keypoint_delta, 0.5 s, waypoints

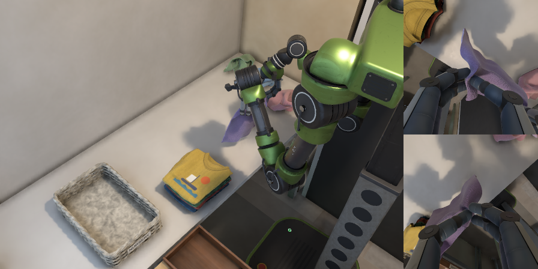R 272 991 1197, -6 100 -2, 100 6 7, 0, tips 0 -6 142, 12 5 144, -12 7 144. L 181 991 1099, 3 100 6, 19 -7 98, 0, tips 0 7 142, 12 -9 144, -12 -8 144. Base. Camera 2050, 1 72 70, 100 -1 0

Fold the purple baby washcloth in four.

R476538522498499502498500502t500523486i500483491m500482491 L476538522498499503498500503t500477486i500519490m500518491 B500500500
